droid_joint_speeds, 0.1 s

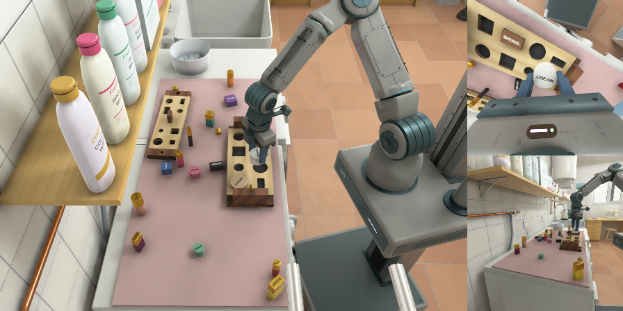R joints -99 -46 -105 124 -56 56 10, 429 -159 144, 1 0 -100, -29 96 0, 47. Torso joints 583. Base. Camera 692 601 1038, -16 -65 -75, -97 25 -1

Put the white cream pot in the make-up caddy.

[0.05, -0.15, -0.33, 0.15, -0.37, -0.26, 0.05, 0.65, 0.001, 0.000, 0.000, 0.00]
